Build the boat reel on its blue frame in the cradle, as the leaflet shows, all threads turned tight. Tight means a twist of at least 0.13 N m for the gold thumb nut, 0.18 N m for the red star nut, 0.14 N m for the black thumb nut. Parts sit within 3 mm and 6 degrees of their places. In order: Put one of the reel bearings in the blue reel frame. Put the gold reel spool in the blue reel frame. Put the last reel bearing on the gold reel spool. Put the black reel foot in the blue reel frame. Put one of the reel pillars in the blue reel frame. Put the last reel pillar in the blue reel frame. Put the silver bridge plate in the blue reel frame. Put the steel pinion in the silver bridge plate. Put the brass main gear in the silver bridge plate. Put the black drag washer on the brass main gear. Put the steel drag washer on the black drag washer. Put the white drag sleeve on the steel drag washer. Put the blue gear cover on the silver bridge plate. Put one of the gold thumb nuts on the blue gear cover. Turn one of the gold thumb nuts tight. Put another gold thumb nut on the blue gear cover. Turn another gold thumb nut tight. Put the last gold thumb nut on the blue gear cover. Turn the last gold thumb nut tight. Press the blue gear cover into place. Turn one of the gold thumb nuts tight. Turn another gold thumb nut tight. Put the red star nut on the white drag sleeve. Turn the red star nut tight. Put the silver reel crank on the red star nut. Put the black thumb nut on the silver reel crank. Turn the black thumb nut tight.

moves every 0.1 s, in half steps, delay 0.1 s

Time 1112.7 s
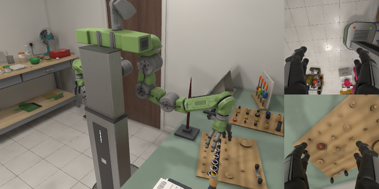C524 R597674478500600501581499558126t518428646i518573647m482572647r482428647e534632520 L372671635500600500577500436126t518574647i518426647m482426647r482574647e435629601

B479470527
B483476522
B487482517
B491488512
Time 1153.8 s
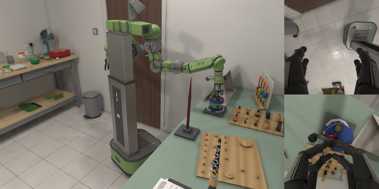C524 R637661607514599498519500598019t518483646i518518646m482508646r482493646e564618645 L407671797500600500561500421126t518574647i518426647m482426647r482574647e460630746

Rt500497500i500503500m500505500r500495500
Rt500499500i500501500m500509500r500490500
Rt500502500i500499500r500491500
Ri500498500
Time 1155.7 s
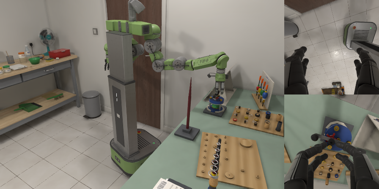C524 R637659606502600500530500595021t518481646i518519646m482518646r482481646e569611643 L407671797500600500561500421126t518574647i518426647m482426647r482574647e460630747

R498516500
hold
hold
hold
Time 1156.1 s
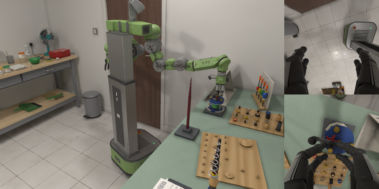C524 R637661606500600500532500595021t518481646i518519646m482518646r482481646e570612643 L407671797500600500561500421126t518574647i518426647m482426647r482574647e460630747

hold
hold
hold
R499492508500454500500
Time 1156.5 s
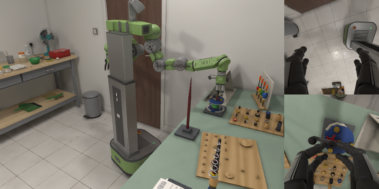C524 R637661606500600500532500595021t518481646i518519646m482518646r482481646e570612643 L407671797500600500561500421126t518574647i518426647m482426647r482574647e460630746

R498488516500408500500
R495490518500386500500
R493496517500386500500e501526506
R491500517500386500500e499532506 Le500502500
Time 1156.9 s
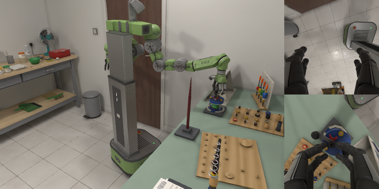C524 R637660609500600500471500596021t518481646i518519646m482518646r482481646e570614643 L407671797500600500561500421126t518574647i518426647m482426647r482574647e460630747

R488500516500384500500e495526507
R484502512500384500500e489516508
R482508510500394500500e485510506
R489504506500432500500
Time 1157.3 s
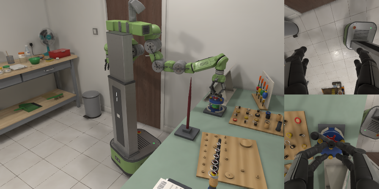C524 R635661612500600500410500544021t518481646i518519646m482518646r482481646e569619645 L407671797500600500561500421126t518574647i518426647m482426647r482574647e460630747

R493500503500474500500m500501500
R498498500
R498498500500500500500
R498498500
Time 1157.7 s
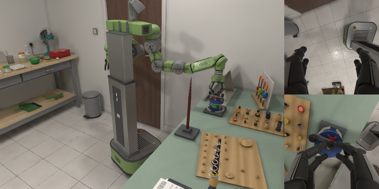C524 R634661612500600500403500524021t518481646i518519646m482519646r482481646e568620646 L407671797500600500561500421126t518574647i518426647m482426647r482574647e460630747

hold
hold
hold
Rr500501500
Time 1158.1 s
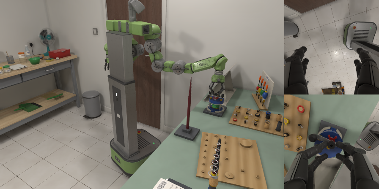C524 R634661612500600500403500524021t518481646i518519646m482519646r482481646e568620646 L407671797500600500561500421126t518574647i518426647m482426647r482574647e460630747

Rt500504500i500496500m500496500r500505500
hold
Rm500496500r500505500
Rt500499500i500499500m500499500r500501500
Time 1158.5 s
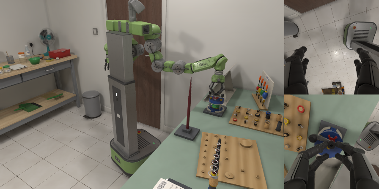C524 R634661612500600500403500524017t518483646i518517646m482516646r482485646e568620646 L407671797500600500561500421126t518574647i518426647m482426647r482574647e460630747

Rt500503499i500495498m500496498r500505498
R498498502500502500500t500506497i500490496m500492496r500508496
R502498498500534500500m500492497
R509498493500580500500t500507498i500491497m500494498r500506498
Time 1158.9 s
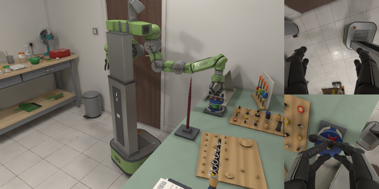C524 R634661612500600500404500527015t518484646i518515646m482511644r482491644e568620646 L407671797500600500561500421126t518574647i518426647m482426647r482574647e460630747

R512498490500612500500
R510498487500620500500r500501500
R508498485498620500500m500499500
R504498484498620500500
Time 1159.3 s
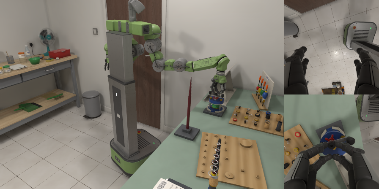C524 R636661610499600500450499587015t518485646i518516646m482508643r482494643e569614644 L407671797500600500561500421126t518574647i518426647m482426647r482574647e460630747

R501498482500622498500
R497498481500622498500e499486492
R492498483500620500500e499496492
R488498484500620500500e497502493
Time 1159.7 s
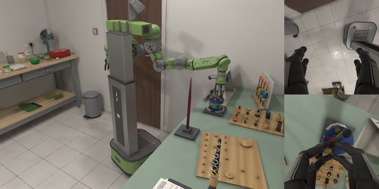C524 R637661606500600500534500594015t518485646i518516646m482508644r482494643e570609643 L407671797500600500561500421126t518574647i518426647m482426647r482574647e460630747

R486498488500620500500e492500497
R483498489500622500500e490504499
R481498493500620500500e488504500
R478498497500620500500e486506502
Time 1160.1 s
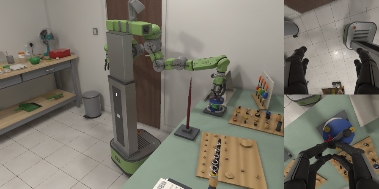C524 R634661603500600500594500535015t518485646i518516646m482508644r482494643e569610642 L407671797500600500561500421126t518574647i518426647m482426647r482574647e460630747

R480498501500622500500e485504504
R479498505500622500500e485502506
R480496509500622500500e485504508
R484498512500620500500
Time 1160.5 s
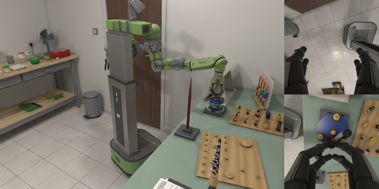C524 R630661604500600500581500442015t518484646i518516646m482508644r482494643e564611643 L407671797500600500561500421126t518574647i518426647m482426647r482574647e460629746

R486498514500620500500e488502510
R489496517500622500500e490508511
R493498517500622500500e493504509
R497498518500620500500e495500509
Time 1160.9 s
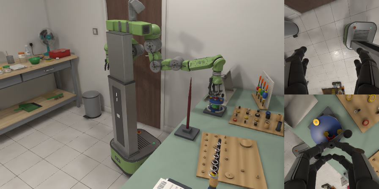C524 R628661607500600500508500400015t518484646i518516646m482508644r482494643e562611645 L407671797500600500561500421126t518574647i518426647m482426647r482574647e460630747

R501496518500620500500e499500508
R503498519500620500500e501498506
R504498513500588500500
R501498506500540498500
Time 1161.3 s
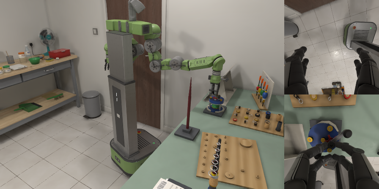C524 R629661610500600500440500420015t518484646i518515646m482508644r482494643e562611647 L407671797500600500561500421126t518574647i518426647m482426647r482574647e460630747

R498498502500510498500
hold
Ri500492498
Rt500503499i500497499
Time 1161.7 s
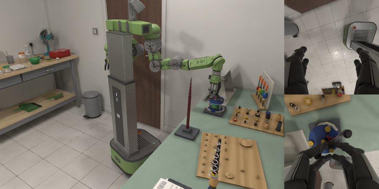C524 R629662611500600500432500426015t518484646i518516646m482508644r482494643e562611647 L407671797500600500561500421126t518574647i518426647m482426647r482574647e460629746

Rt500499500i500501500m500501500r500499500
hold
Rt500498500i500502500m500502500r500498500
Rt500498500i500502500m500503500r500497500
hold
Rm500503501r500496501
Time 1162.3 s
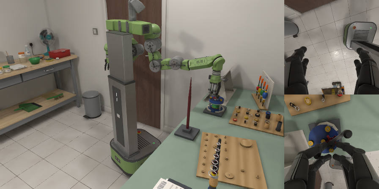C524 R629661611500600500432500426020t518481647i518518646m482510644r482491643e562611647 L407671797500600500561500421126t518574647i518426647m482426647r482574647e460629746

R498496500500498500500m500504501r500495501
R495494495500466500500m500505502r500493502
R491490491500418500500m500505502r500494502
R492490487500388500500m500504502r500495502
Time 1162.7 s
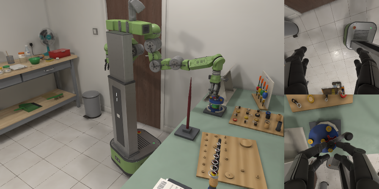C524 R629661610500600500454500411022t518481647i518519646m482515645r482485645e562611646 L407671797500600500561500421126t518574647i518426647m482426647r482574647e460629746

R494494483500380500500m500503501e508522489
R499498482500380500500r500498501e510528487 Le500502502
R503498482500380500500e512522486
R506496485500380500500m500501500r500499500e514518486 Le500498500
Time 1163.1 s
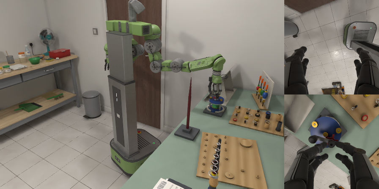C524 R629660606500600500538500408022t518481647i518519646m482518646r482482646e564616644 L407671797500600500561500421126t518574647i518426647m482426647r482574647e460630747

R508500487500380500500r500499500
R512498490500380500500
R513498492500380500500
R515498496500378498500e515500494
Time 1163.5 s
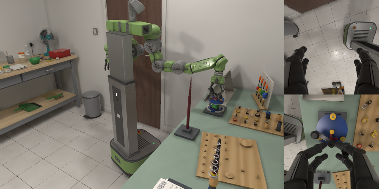C524 R631660603499600500595501469022t518481647i518519646m482519646r482481646e568619641 L407671797500600500561500421126t518574647i518426647m482426647r482574647e460630747

R516498500500378498500e513498496
R516498504498380498500e510498499
R515498508498380500500e514504500 Le500500500
R512496512500380500500e512502502
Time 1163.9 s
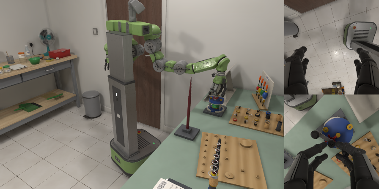C524 R635660603500600500590500543022t518481647i518519646m482519646r482481646e570618641 L407671797500600500561500421126t518574647i518426647m482426647r482574647e460630747

R510498514500380500500e508502503
R506498517500380500500e501502506
R503498519500380500500e499502510
R499498518500380498500e497502510
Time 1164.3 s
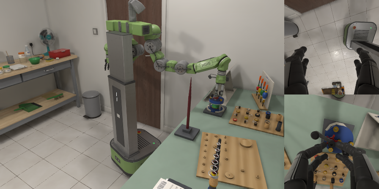C524 R637660606500600500526500597022t518481647i518519646m482519646r482481646e572619641 L407671797500600500561500421126t518574647i518426647m482426647r482574647e460630747

R495498520500380498500e496504512
R491498519500378500500e492502511
R488498516500378500500
R486502514500378500500
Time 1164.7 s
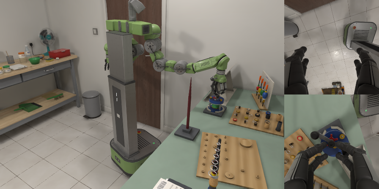C524 R636660611500600500434500575022t518481647i518519646m482519646r482481646e570620644 L407671797500600500561500421126t518574647i518426647m482426647r482574647e460630747

R482508510500380500500
R487506506500414500500
R492502503500462500500
R496498501500492500500
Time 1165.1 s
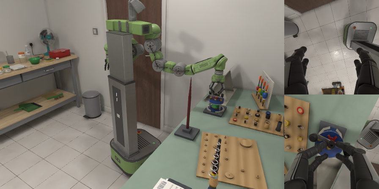C524 R634661612500600500403500525022t518481647i518519646m482519646r482481646e569624645 L407671797500600500561500421126t518574647i518426647m482426647r482574647e460630747

hold
Re489468506
hold
hold
